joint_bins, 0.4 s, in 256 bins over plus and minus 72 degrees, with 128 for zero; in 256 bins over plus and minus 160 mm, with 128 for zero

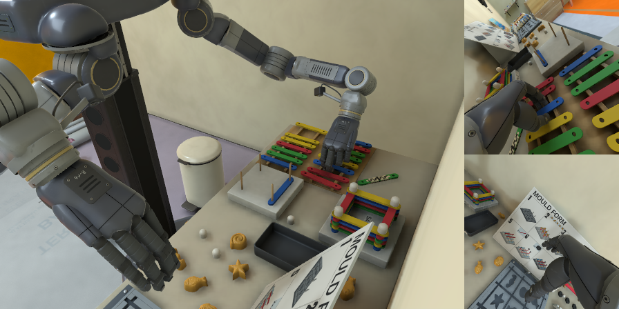R joints 99 74 -54 103 82 -91 -3, 371 -473 1053, 0 0 -100, 100 0 0, 96, tips 15 -12 123, 21 106 124, 4 106 125, -13 107 122, -28 104 102. L joints 30 56 -64 60 84 -85 -80, 523 119 807, 0 0 -100, 18 98 0, 14, tips 15 -32 124, 24 -61 126, 6 -61 125, -10 -40 66, -22 -39 59. Torso joints 546. Base. Camera 629 -660 1397, -38 72 -58, 90 43 -7

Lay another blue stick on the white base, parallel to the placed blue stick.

128 128 128 128 128 128 128 255 128 128 128 128 128 128 128 128 128 128 128 128 128 128 128 128 129 129 130 128 127 130 35 128 129 128 128 128 128 128 126 128 128 128 127 129 128 128 128 128 128 128
